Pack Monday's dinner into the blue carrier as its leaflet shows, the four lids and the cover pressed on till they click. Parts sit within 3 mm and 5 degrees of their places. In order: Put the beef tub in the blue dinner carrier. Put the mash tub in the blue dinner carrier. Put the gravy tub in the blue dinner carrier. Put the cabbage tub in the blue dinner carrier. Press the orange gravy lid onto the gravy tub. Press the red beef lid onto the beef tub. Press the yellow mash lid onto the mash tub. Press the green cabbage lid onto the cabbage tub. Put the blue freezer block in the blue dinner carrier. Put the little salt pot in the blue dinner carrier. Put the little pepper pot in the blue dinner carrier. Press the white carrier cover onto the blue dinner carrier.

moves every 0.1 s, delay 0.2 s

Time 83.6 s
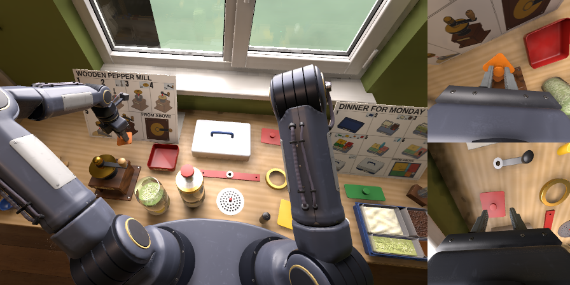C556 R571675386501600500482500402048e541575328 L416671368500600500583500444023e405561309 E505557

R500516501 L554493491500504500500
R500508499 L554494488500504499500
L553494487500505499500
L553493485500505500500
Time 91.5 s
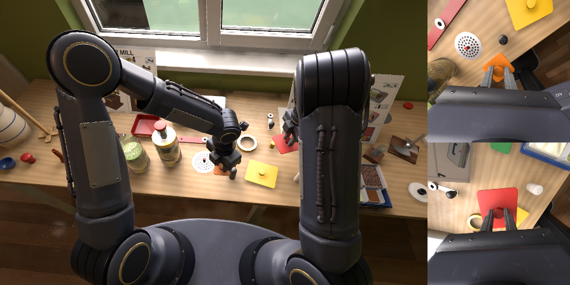C556 R572666363499600500528500404023e543553315 L508661333500600500565500424023e449551321 E505557

B501488500
B500480500
B499472500
B499465501
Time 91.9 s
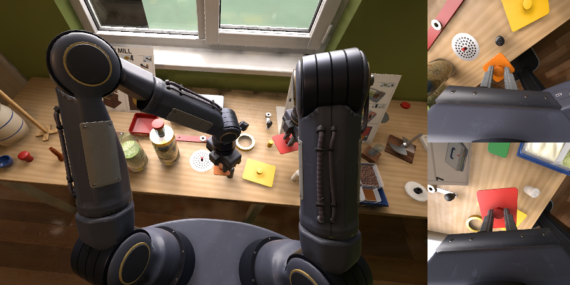C557 R572666362500600499528500404023e545553313 L508661332500600500565500424023e451551320 E505557

B500458501
B500453500
B499445500
B499442501
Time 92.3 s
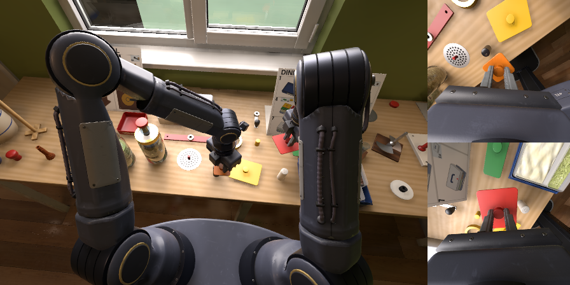C556 R572666362500600500528500404023e545553313 L508661332500600500565500424023e451551320 E505557

B499436501
B499434500
B499430500
B499428501
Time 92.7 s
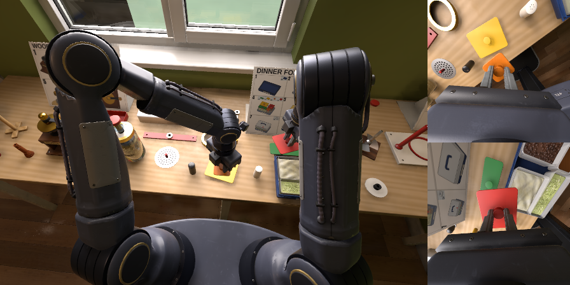C556 R572666362500600500528500404023e544553313 L508661332500600500565500424023e450551320 E505557

B499427501
B498428500
B498428500
B499429501
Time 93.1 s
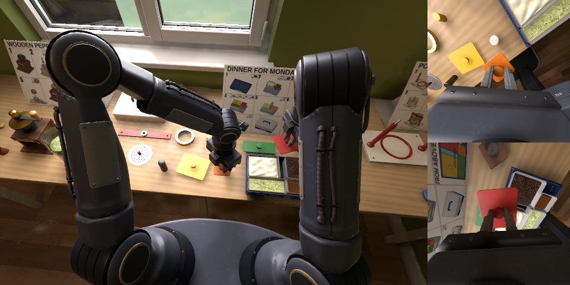C556 R572666362499600500528500404023e544553313 L508661332500600500565500424023e450551320 E505557

B499430501
B499435500
B499438500
B499442501
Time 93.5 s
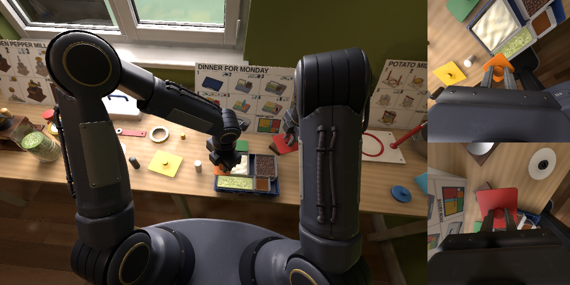C556 R572666362499600500528500404023e544553313 L508661332500600500565500424023e449551320 E505557

B499448501
B499455500
B499460500
B500468500
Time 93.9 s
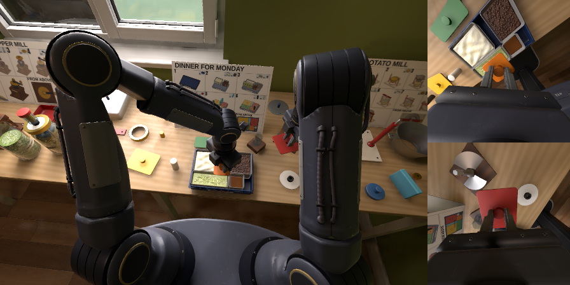C556 R572666362499600500528500404023e544553313 L508661332500600500565500424023e450551320 E505557

B500475500
B500482500
B500490500
hold
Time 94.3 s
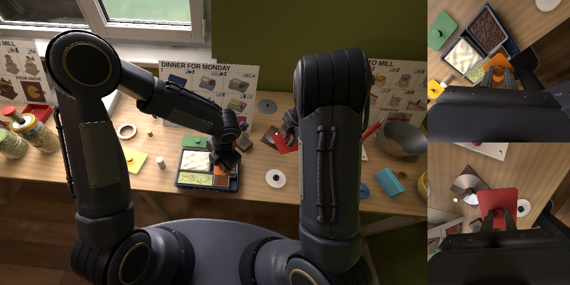C556 R572666362499600500528500404023e543553313 L507661332500600500565500424023e449551320 E505557

hold
hold
hold
hold
